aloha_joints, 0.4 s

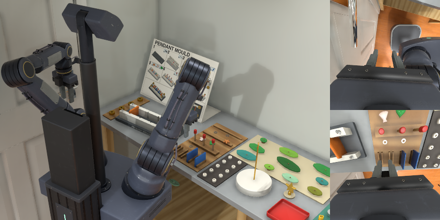R joints -13 22 7 116 -27 53 48, 379 -129 93, 0 0 -100, -17 -98 0, 18. L joints 15 -32 -4 125 -21 81 -21, 183 341 214, 0 0 -100, -9 -100 0, 41. Torso joints 475. Camera -1077 -991 1236, 71 47 -52, 55 -84 0
[0.267, -0.560, -0.063, 2.179, -0.365, 1.418, -0.375, 0.37, -0.223, 0.379, 0.124, 2.020, -0.479, 0.922, 0.841, 0.16, 0.475]

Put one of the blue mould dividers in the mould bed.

[0.267, -0.561, -0.062, 2.179, -0.366, 1.418, -0.374, 0.37, -0.099, 0.240, 0.062, 2.174, -0.489, 0.847, 0.718, 0.16, 0.475]
